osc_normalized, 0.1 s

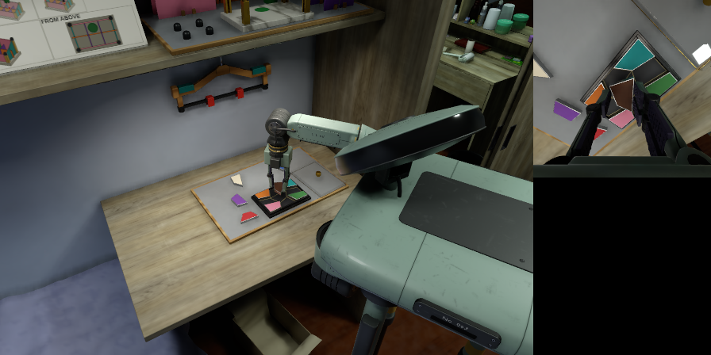R 578 -278 76, 0 0 -100, -96 -29 0, 36. Base. Camera 41 593 943, 43 -64 -63, -84 -54 -2

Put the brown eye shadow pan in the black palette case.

[-0.062, 0.025, -0.001, -0.004, -0.004, -0.259, 0.50, 0.000, 0.000, 0.000]
